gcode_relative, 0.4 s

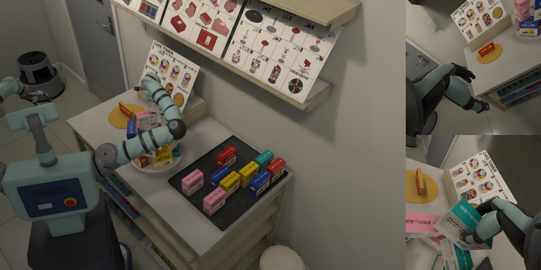R 472 -482 315, 1 0 -100, 91 -41 1, 41, tips 13 11 104, 18 64 106, 3 65 105. L 613 108 255, -14 -12 -98, -65 76 0, 61, tips 12 -3 104, 18 -76 105, 3 -76 105. Base. Camera -966 -387 1417, 70 -17 -69, -22 -98 1

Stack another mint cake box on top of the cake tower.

T1 G91 G1 X1.0 Y-0.1 Z-13.2 A-0.2 B0.0 C0.3 S26.0
T1 M100 (thumb) -0.1 -2.4 0.3
T1 M100 (middle) -0.3 0.9 0.4
T2 G91 G1 X0.0 Y0.0 Z0.0 A0.0 B0.0 C0.0 S60.8
